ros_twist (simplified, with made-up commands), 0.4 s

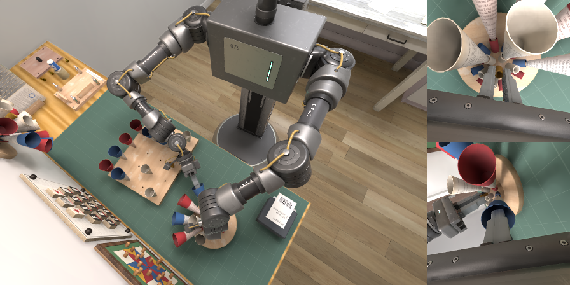R 588 9 102, 51 69 -52, -34 -39 -86, 0. L 675 125 82, 5 -8 -100, -86 -52 0, 14. Base. Camera 665 190 925, -32 -25 -91, -49 87 -7

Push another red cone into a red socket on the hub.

right_twist: {linear: {x: -0.101, y: -0.157, z: 0.078}, angular: {x: -0.22, y: 0.02, z: 0.10}}
right_gripper: {position: 0.000}
left_twist: {linear: {x: 0.000, y: 0.000, z: 0.000}, angular: {x: 0.00, y: 0.00, z: 0.00}}
left_gripper: {position: 0.009}
cmd_vel: {linear: {x: 0.000, y: 0.000}, angular: {z: 0.000}}
